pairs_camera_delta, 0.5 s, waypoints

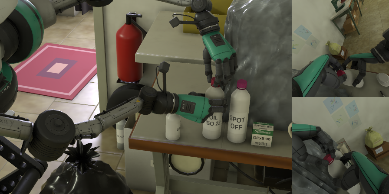R 203 9 1449, 61 -9 79, 77 30 -56, 48, tips 17 15 124, 23 78 125, 6 78 125, -10 43 56, -22 42 51. L 200 -49 1415, 2 86 51, -46 -44 77, 14, tips 22 -34 123, 21 -62 125, 3 -64 125, -13 -59 122, -28 -61 109. Camera 872, -1 -86 -50

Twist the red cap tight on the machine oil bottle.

R: position x=+0 y=+0 z=+0 rotation rx=+0.1 ry=-0.4 rz=-0.4 grip=-15 thumb thumb_x=-1 thumb_y=+37 thumb_z=-12 index index_x=-2 index_y=-19 index_z=-4 middle middle_x=+0 middle_y=-18 middle_z=-4 ring ring_x=+0 ring_y=+0 ring_z=+0 little little_x=+0 little_y=+0 little_z=+0 | L: position x=+0 y=+1 z=+2 rotation rx=+0.3 ry=+6.5 rz=+4.1 grip=-14 thumb thumb_x=-15 thumb_y=-25 thumb_z=-11 index index_x=+0 index_y=+14 index_z=-5 middle middle_x=+2 middle_y=+14 middle_z=-6 ring ring_x=+0 ring_y=+0 ring_z=+0 little little_x=+0 little_y=+0 little_z=+0
